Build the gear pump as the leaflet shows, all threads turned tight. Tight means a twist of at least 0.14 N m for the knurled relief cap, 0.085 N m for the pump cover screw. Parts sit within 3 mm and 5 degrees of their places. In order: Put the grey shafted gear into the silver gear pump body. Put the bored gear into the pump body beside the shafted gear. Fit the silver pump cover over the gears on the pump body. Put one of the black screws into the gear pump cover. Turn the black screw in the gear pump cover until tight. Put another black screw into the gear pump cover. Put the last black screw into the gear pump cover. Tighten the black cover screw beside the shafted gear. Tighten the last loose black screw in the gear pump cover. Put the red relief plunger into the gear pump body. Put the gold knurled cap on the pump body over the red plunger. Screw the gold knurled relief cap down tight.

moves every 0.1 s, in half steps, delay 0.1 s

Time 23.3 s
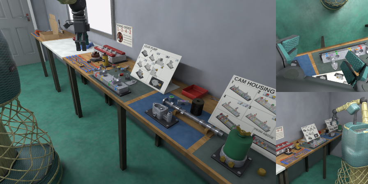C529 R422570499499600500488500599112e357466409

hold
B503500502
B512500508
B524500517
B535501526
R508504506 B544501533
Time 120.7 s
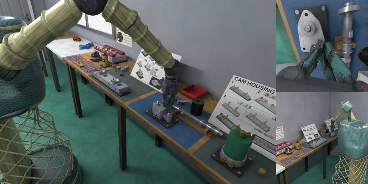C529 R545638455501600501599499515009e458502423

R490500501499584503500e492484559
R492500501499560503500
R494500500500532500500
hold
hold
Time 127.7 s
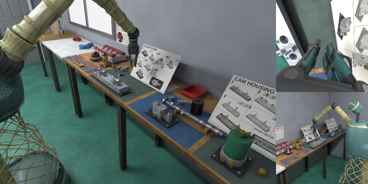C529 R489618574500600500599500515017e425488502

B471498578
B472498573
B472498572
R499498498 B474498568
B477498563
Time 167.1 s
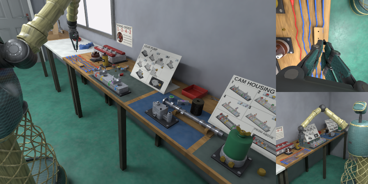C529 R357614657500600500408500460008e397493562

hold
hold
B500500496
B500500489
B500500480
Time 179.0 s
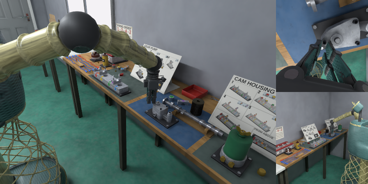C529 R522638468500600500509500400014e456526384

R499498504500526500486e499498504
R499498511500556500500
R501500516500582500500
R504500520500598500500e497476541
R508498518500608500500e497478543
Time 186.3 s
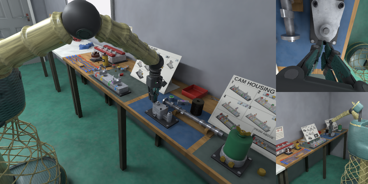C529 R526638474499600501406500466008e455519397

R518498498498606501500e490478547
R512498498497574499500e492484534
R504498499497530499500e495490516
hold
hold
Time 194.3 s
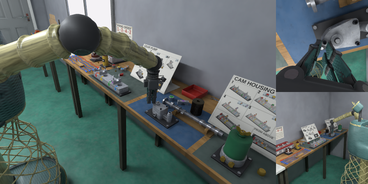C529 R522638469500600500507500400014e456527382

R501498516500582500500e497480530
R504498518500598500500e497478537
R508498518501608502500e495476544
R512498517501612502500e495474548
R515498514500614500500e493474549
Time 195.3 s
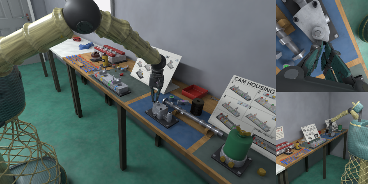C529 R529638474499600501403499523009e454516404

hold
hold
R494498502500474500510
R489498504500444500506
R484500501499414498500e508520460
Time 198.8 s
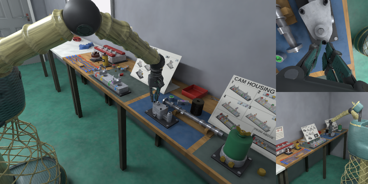C529 R526637474500600500402500481014e454517401

R480498492500386500500e507526449
R485500486500388500500e505526452
R489500485500392500500e504526454
R492500482500394500500e505528456
R496500482499398498500e504526461
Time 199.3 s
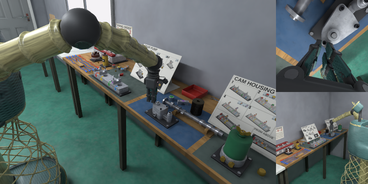C529 R522638471500600500467500406014e456524388

R498500488499428498500e504520473
R499498496500470500500
hold
hold
R502498506500526500486
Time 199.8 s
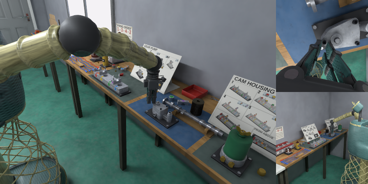C529 R522638468500600500509500400014e456528382

R502498512500556500500
R503498516500582500500
R504498518500600500500e497478537
R508498518500608500500
R511498515500612500500
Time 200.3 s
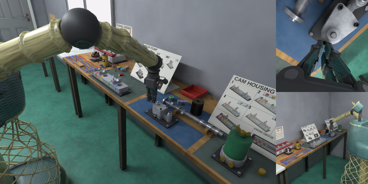C529 R523638472500600500445500416008e456524388

R514498512500614500500
R518498509500616500500e492476547
R518498505500612500500e493480544
R517498501500606500500e491478543
R511498501499572498500e494482532
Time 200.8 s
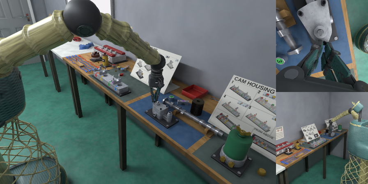C529 R528638474499600501400499507008e454518401

R504498501499530498500
hold
hold
hold
R494498502500474500510
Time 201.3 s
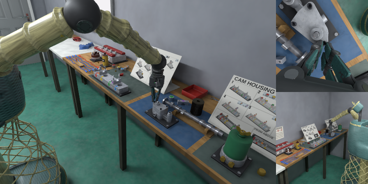C529 R529637474500600501404500529008e454516405

R489498504499444498506
R484498501499414498500
R480500498500394500500e508524455
R480502492498386501500e508530449
R482502489499386498500e507528449
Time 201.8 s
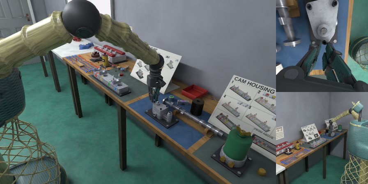C529 R525637474500600500408500461014e455518398

R486498488499388498500e505526452
R489498485500392500500e506528454
R492500484500394500500e505528456
R496502482500398500500e504528461
R498500486498428501500e502518474
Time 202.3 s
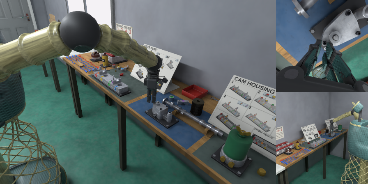C529 R522638470500600500486500401014e456526385

R499498496500470500500
hold
R503498501
R502500499499502498485
R501500504500520500500
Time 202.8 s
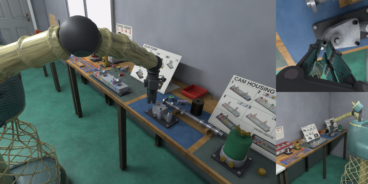C529 R522638468499600500509500400014e456528382

R501498508500544500500
R502498514500572500500
R506498517500596500500e497478537
R508498518500608500500e497478541
R512498517500614500500e496474546
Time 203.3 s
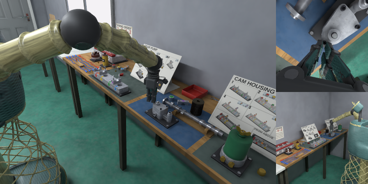C529 R523638471499600500451500413009e456525387

R515498514500614500500e495474548
R518498509500612500500
R519498506500610500500
R518498503499608498500
R515498499497588499500e492480539
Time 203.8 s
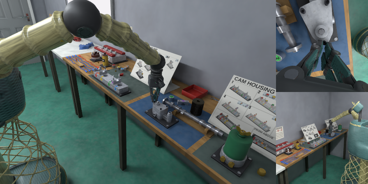C529 R527638474499600501400499499009e455518400

R508498498497546499500
R502498499499514498500
hold
hold
R494498502500472500510
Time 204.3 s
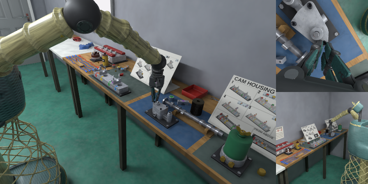C529 R529638474500600500405500530009e454516405

R488498502500444500506
R483498499500414500500
R480500498499394498500e508522455
R481500494497386499500e509528451
R482500491497386499500
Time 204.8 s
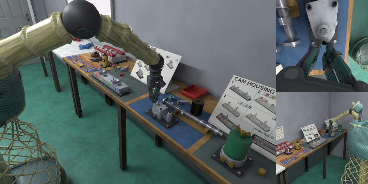C529 R525638474500600500408500461015e455519397

R486500488500390500500
R489500485500392500500
R494500481500394500500e506532454
R496500482500398500500e505532456
R498500486500428500500e503520472
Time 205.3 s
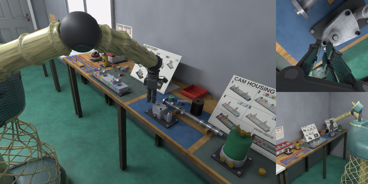C529 R522638469500600500486500401015e456526385

R499498496500468500500e501508489
R503498501
hold
R503500501499502498485
R503500503499520498500
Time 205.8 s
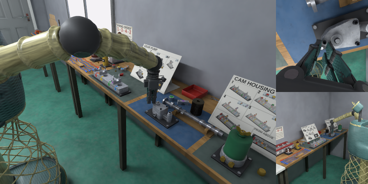C529 R522638468499600500510500400015e456529381

R503498510500546500500
R504498513500574500500
R506498517500596500500e497476535
R510498518500608500500e496476539
R514498517500614500500e496474546
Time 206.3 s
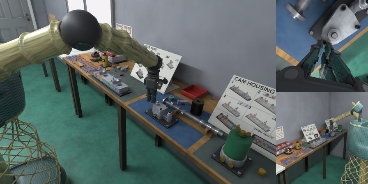C529 R523638471499600500452500412009e456525387

R515498514500614500500e495474548
R518498511499614498500e493472549
R519498506499614498500
R520498502499608498500
R516498499500588500500
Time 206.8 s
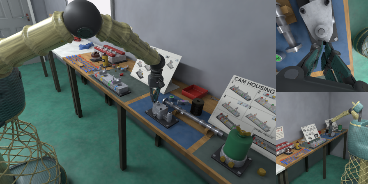C529 R527638474499600501400499499009e455519399

R508498498497548499500
R502498499497514499500
hold
hold
R494498502500474500510
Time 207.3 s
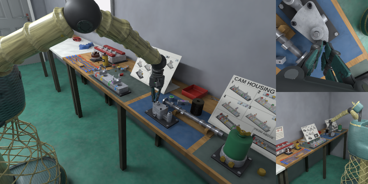C529 R529638474500600500405500530009e454516405

R490498501500444500506e505514471
R483500499500414500500e507522458
R480500496499392498500e508524453
R481500494499386498500e507524451
R482498491500386500500e507526451
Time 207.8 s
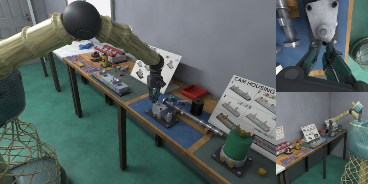C529 R525638473500600500408500460015e455519397

R486500488500388500500e505526452
R489500485500392500500e504526454
R492500484500394500500e505528456
R496500482499398498500e504528461
R498500488499428498500
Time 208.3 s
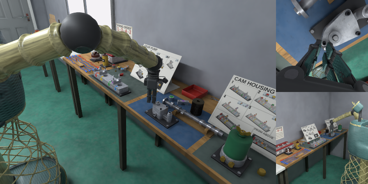C529 R522638469500600500486500401015e456526385

R498500494500470500500
hold
hold
R504500505500526500485
R504500511500556500500
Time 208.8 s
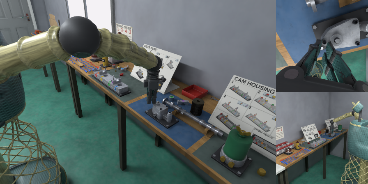C529 R522638468500600500507500400014e456529381

R503498516500582500500e498478532
R506498517500600500500e497476537
R508498518500610500500e497476543
R512498517500612500500
R515498514500614500500
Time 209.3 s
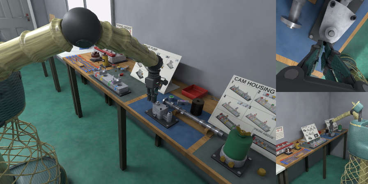C529 R524638472499600500429500429008e456524390

R518498509500614500500
R518498505500610500500e493478542
R517498501499604498500e492478539
R513498500499576498500e494484532
R506498500499534498500
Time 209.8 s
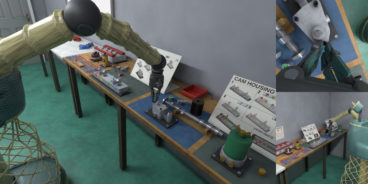C529 R529638474499600501402499522008e454517402

hold
hold
R494498502500472500510
R489498504499444498506
R484498501499414498500
